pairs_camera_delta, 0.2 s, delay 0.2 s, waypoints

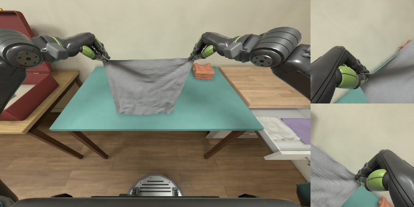R 154 -187 419, -38 18 91, -30 -95 7, 0, tips 13 44 124, 22 48 125, 4 48 126, -12 47 122, -28 49 109. L -201 -187 420, 37 18 91, -30 95 -6, 0, tips 14 -39 125, 22 -51 126, 5 -51 126, -13 -47 121, -27 -49 110. Base. Head 0 48. Camera 1364, 0 -67 -74

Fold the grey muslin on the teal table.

R: position x=+6 y=-26 z=-32 rotation rx=-1.1 ry=+0.3 rz=-0.3 thumb thumb_x=+4 thumb_y=+17 thumb_z=-7 index index_x=-2 index_y=-11 index_z=-4 middle middle_x=+1 middle_y=-6 middle_z=-3 ring ring_x=+0 ring_y=+1 ring_z=+0 little little_x=+0 little_y=+1 little_z=+0 | L: position x=+3 y=-26 z=-33 rotation rx=+2.3 ry=+0.6 rz=-0.7 thumb thumb_x=+3 thumb_y=-21 thumb_z=-8 index index_x=-2 index_y=+13 index_z=-5 middle middle_x=+0 middle_y=+5 middle_z=-3 ring ring_x=+0 ring_y=+0 ring_z=+0 little little_x=+0 little_y=+0 little_z=+0 | base forward=+0 left=-1 turn_left=+0.0
